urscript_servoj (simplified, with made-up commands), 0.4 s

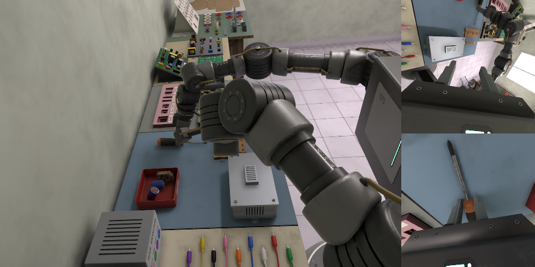R joints 92 19 -106 40 -65 15 117, 740 -274 18, 23 16 -96, -1 99 16, 25. L joints 121 39 -92 98 -54 43 -4, 520 106 355, 0 -71 -71, 0 -71 71, 55. Torso joints 628. Camera 483 650 782, 15 -78 -61, -99 -11 -10
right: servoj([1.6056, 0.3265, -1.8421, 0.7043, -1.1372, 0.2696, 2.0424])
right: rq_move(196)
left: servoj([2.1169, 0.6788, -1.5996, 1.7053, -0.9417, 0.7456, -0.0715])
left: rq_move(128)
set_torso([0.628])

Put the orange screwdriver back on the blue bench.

right: servoj([1.6066, 0.3249, -1.8433, 0.7011, -1.1381, 0.2718, 2.0413])
right: rq_move(143)
